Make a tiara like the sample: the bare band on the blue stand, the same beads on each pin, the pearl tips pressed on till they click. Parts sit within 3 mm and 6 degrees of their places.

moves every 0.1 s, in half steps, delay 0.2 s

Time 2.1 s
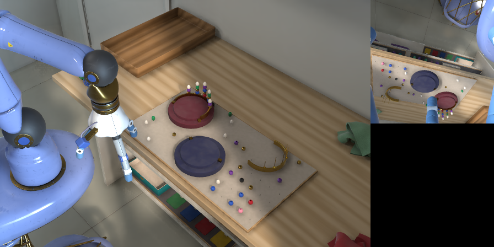C544 R456707437499600500449500586142t500418647i571541647m429541647e379634464

hold
B503497500
B509489500
B517479500
B525470501
B532463501
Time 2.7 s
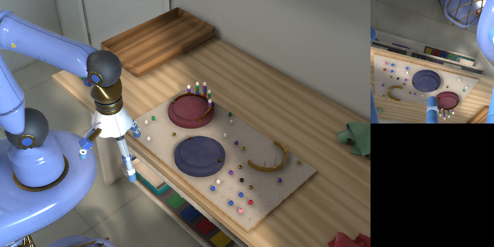C544 R459707436500600500449500586142t500418647i571541647m429541647e382634463

B536458501
B539454501
B539454501
B536457501
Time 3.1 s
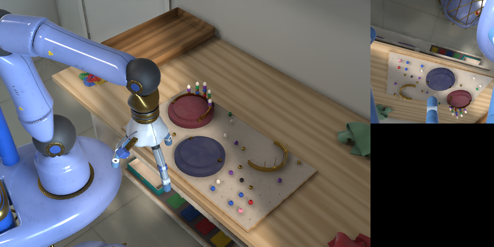C544 R481707429499600500449500586142t500418647i571541647m429541647e401634456

B532462501
B526469500
B518478500
B510489500
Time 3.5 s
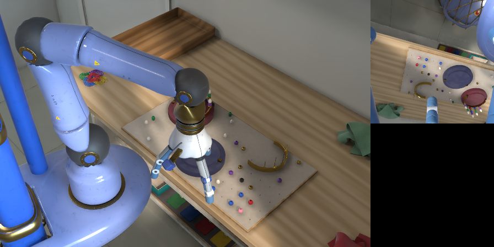C544 R504707421499600500449500586142t500418647i571541647m429541647e425634448

hold
hold
hold
hold
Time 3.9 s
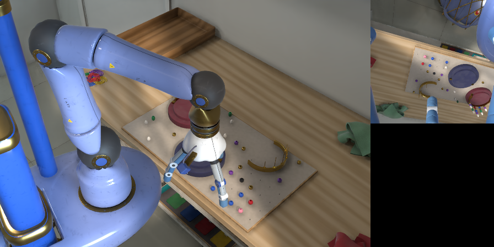C544 R509707420499600500449500586142t500418647i571541647m429541647e432634445

hold
hold
hold
hold
hold
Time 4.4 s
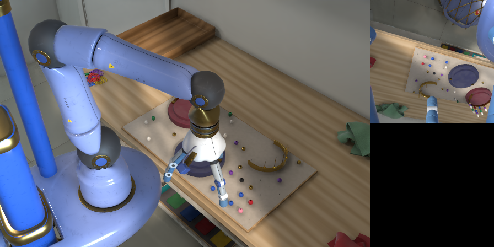C544 R509707419499600500449500586142t500418647i571541647m429541647e432634445

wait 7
R513508516500504500500t500503500i497499500m503499500
R530518534501510498500t500509500i493496500m507496500
R547528553501516498500t500512500i490494500m510494500
R557536566500520500500t500511500i491494500m509494500
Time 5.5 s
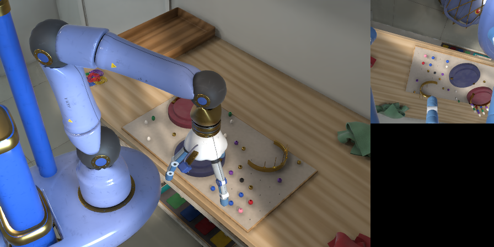C544 R511708422499600500451500587142t500420647i569540647m431540647e433634446

R562540573500522500500t500508500i491495500m509495500
R564540574501524498500t500506500i491495500m509495500
R564538574501524498500t500505500i491495500m509495500
R562538573501522498500t500505500i491495500m509495500
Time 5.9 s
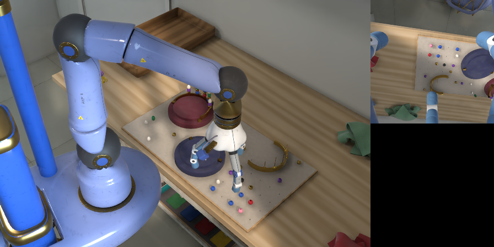C544 R523716437499600499465500594117t500433647i558533647m442533647e444633449

R564540574501522498500t500506500i491495500m509495500
R564538574501522498500t500507500i490494500m509494500
R564538574502522497500t500508500i490494500m510494500
R562540573502522497500t500508499i490494496m510494496
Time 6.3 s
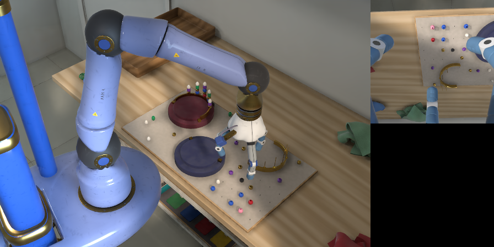C544 R537725453499600499482500598097t500440647i547527647m453527647e459635456

R564540574501522498500t500508500i490494492m510494493
R564540574501522498500t500508500i490494488m510494488
R564540574501522498500t500509498i490494489m510494489
R563540571501522498500t500512492i490495492m510495492
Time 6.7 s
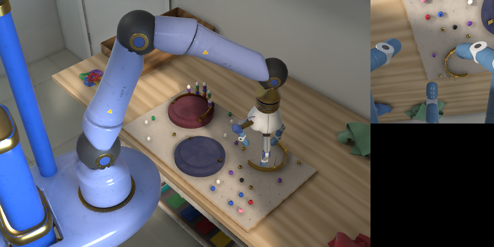C544 R551734469499600499499500600070t500450647i534520642m466520642e474640465

R560548569501522498500t500512489i490495496m510495496
R553554561501520498500t500512488i494497499m509495499
R547558553502516497500t500511493i496497500m505497500
R541560547502514497500t500508496i496497500m504498500
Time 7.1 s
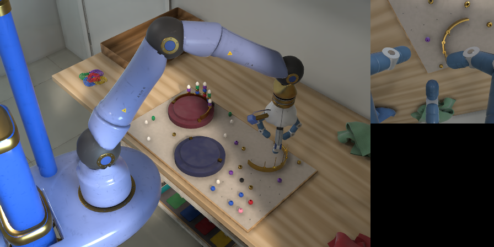C544 R564745485499600499516501599043t500464638i522513632m477513633e488649474

R536564543501512498500t500507499i497498500
R533564537501510498500t500505500e536550533
R528554530501510498500t500505500e527544528
R521540523499508497500m501499499
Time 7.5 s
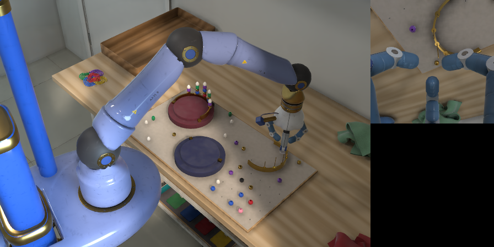C544 R572759495499600500526501597029t500474633i518511632m482511633e499661482

R511522509t500504498i497498498m504498498
R503506502501500498500t500500499i499500500m501499500
Rt500502499i497498499m503498499
Rt500500501i501501501m498501501
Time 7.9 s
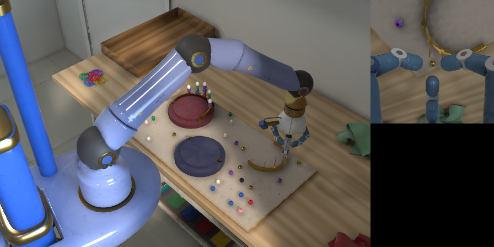C544 R576766499499600499530501595023t500479632i517510632m484510632e503668486

R500500500
hold
R498508496
R494524491500496500500
R492542490
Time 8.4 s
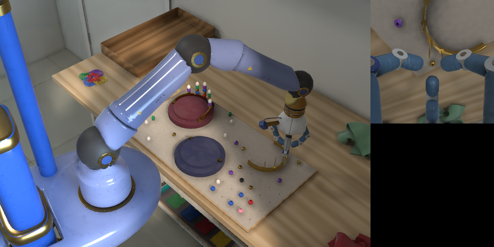C544 R576766499500600500530500595024t500479633i517510632m483510632e503668486

R496554495
R498560499
R500558500
R500548500
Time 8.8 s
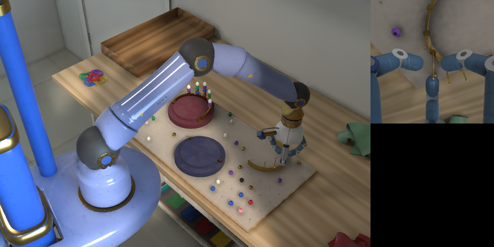C544 R575776497500600500528500596025t500479633i517510632m483510632e505671486

R500536500
R500526500
R500524500
R500518500
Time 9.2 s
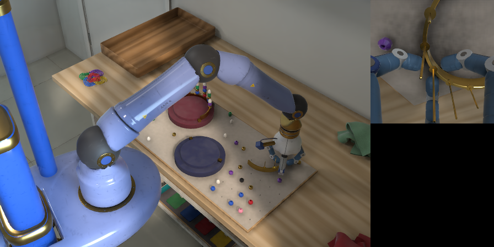C544 R575786497500600500528500596025t500479633i517510632m483510632e509676487

R500508500
hold
Rt500500501m499500501
hold
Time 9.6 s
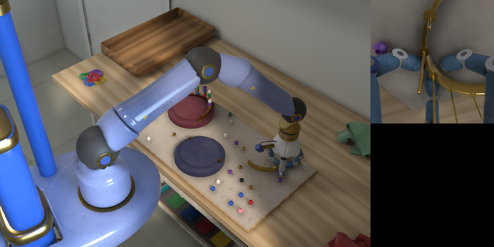C544 R575788497500600500528500596025t500479632i518510632m483510632e510678487

Ri501500501
hold
Ri500500501
R500506500t500506501i495497501m503498501
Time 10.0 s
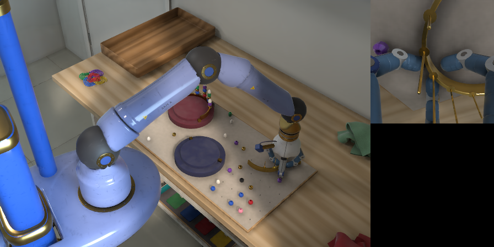C544 R575788497500600500528500596025t500479632i518510632m483510632e510678487

R500502500t500509501i492495501
R500500500t500504500i496498500m504498500
R500498500t500504500i495497500m504497500
R500496500t500503500m504497500
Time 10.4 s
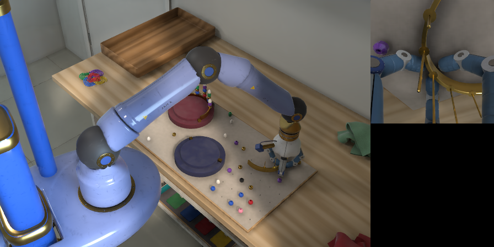C544 R575788497500600500528500596016t500485633i513508633m484509633e509678487

Rm504497500
Rt500503498i495497497m505497497
Rt500507495i490494493m510495493
Rt500502498i496497497m503499497
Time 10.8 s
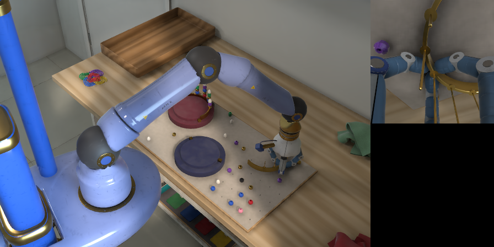C544 R575788497500600500528500596008t500488633i510506633m489506633e509677487

Rt500501500i497498499m501500500
R500490500m500502501
R498480499i498498499
R477470499500512500500m500502501
